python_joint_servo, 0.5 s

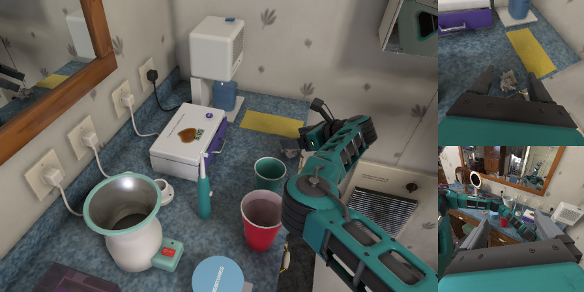R joints 49 47 11 138 -71 73 -10, 302 -137 393, 36 92 -14, 89 -29 35, 94. L joints 82 6 -94 73 -149 78 89, 641 10 63, 77 17 -62, 21 -98 0, 70. Torso joints 147. Camera 150 503 630, 66 -34 -67, -45 -89 0
right.servo_j([0.855, 0.821, 0.190, 2.404, -1.231, 1.280, -0.176])
right.gripper.move(0.094)
left.servo_j([1.427, 0.102, -1.639, 1.269, -2.600, 1.359, 1.558])
left.gripper.move(0.070)
torso.move(0.147)

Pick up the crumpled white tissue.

right.servo_j([0.853, 0.821, 0.190, 2.405, -1.232, 1.280, -0.176])
left.servo_j([1.402, 0.081, -1.739, 1.163, -2.599, 1.203, 1.583])
